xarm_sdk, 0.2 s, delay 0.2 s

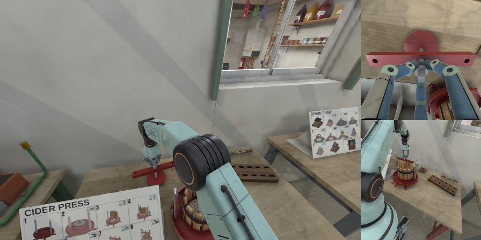R 566 250 127, 1 0 -100, -36 -93 0, 8, tips 0 -12 147, 11 7 147, -10 6 146. Base. Camera 66 194 692, 85 -16 -50, -18 -98 0
arm.set_servo_cartesian([566.0, 249.8, 127.1, -179.9, -0.4, -20.9])
arm.set_gripper_position(49)
arm.move_thumb(0.0, -12.1, 146.6)
arm.move_index(10.8, 7.0, 147.0)
arm.move_middle(-9.8, 5.7, 146.1)
base.move(0.0, 0.0, 0.0)

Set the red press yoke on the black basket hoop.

arm.set_servo_cartesian([565.5, 249.8, 158.6, -179.7, -0.5, -20.9])
arm.set_gripper_position(102)
arm.move_thumb(0.0, 10.4, 132.4)
arm.move_index(-18.7, -11.3, 123.4)
arm.move_middle(17.0, -9.6, 124.5)
base.move(-0.1, 0.2, 0.0)
